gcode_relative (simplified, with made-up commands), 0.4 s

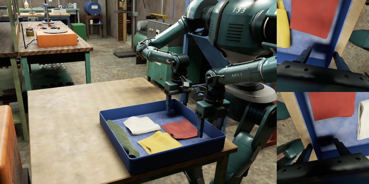R 275 -64 46, -1 0 -100, 100 -5 -1, 73. L 292 166 47, 1 1 -100, -100 8 -1, 73. Base. Camera 891 757 518, -43 -83 -37, -89 45 2

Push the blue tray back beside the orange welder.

T1 G91 G1 X-0.1 Y-0.2 Z-5.0
T2 G91 G1 X-0.2 Y-0.1 Z-5.2
